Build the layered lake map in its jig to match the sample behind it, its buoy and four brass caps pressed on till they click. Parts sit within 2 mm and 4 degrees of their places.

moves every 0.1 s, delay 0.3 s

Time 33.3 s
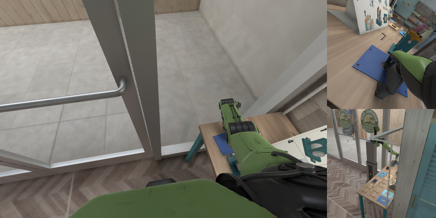C558 R598698328507600500530498405029t515517607i516579607m506544574r490540566e567611295 E492558

Rt502504500i501495500
Rt502504500i501495500
Rt501500500i500499500
Rt501503499i500497499m500500499r500500498
Rm500500497r500500497
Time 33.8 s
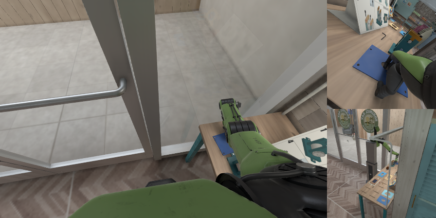C558 R598698329506600500530499405026t515518606i516576607m506544574r490540566e567611295 E492558

Rt501504499i501496499r500500497
Rm500500497r500500497
Rt500503500m500500497
R500501498500500500500r500501498
hold
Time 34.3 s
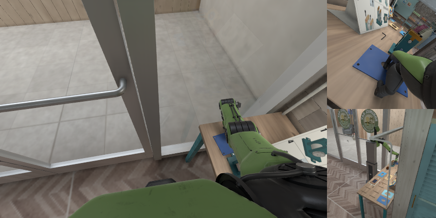C558 R598699328507600500530498405025t516519606i516576607m506544572r490540563e567611295 E492558

hold
hold
R500499498
R500497498499500499500
R500494498
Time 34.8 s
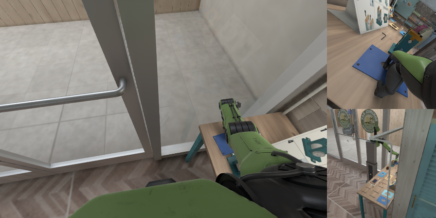C558 R598699328507600500530498405025t516519606i517575607m506544569r490541561e567611295 E492558

R500491499499499499500
R500488500499499499500t500505499i500496499m500500499r500500499
R500484500499498499500t500506499i500495499m500500498
R500479501499496499500i501494498r500500498
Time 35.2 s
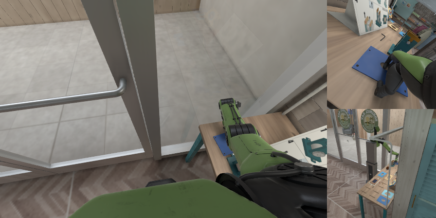C558 R598697328508600499530497405025t516519607i517574607m506544569r490541561e567613293 E492558

R500476502500494500500t500507498i501493498m500501498
R501476504501493500500t500508498m500501498r500501498
R501477509503490502500i501492498m500501498r500501498
R502479514505486503500
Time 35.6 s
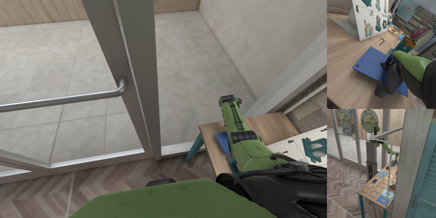C558 R598689328509600499534496406024t516519607i517575608m506544567r490542559e569616288 E492558

R504480514505483503500t500509498i501491497m500500498r500501498
R505481512505482503500
R506481508504482502500
R506482504503482501500
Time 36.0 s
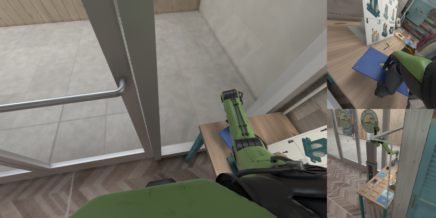C558 R599680333506600505550502413025t516520607i516575608m506545565r490543557e572618282 E492558

R505482502502482500500
R505481500501482500500
R503481499500481499500
R501481499500481499500
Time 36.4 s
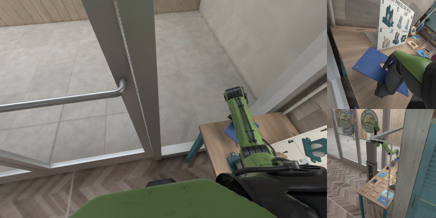C558 R601672336501599511571507430025t515520607i516575608m506545564r490543556e577618276 E492558

R498481500500482499500
R496480500500482499500
R494480499500482498500
R493480498501482498500
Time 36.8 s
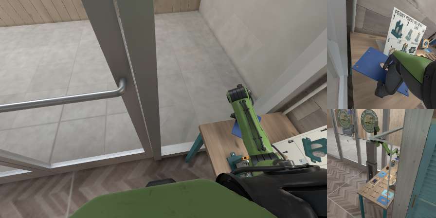C558 R602664336499599512588507452025t515520607i516575608m506545563r490543556e582618269 E492558

R491480498501481498500
R490480497500481497500
R489479496500482497500
R487479496501482497500
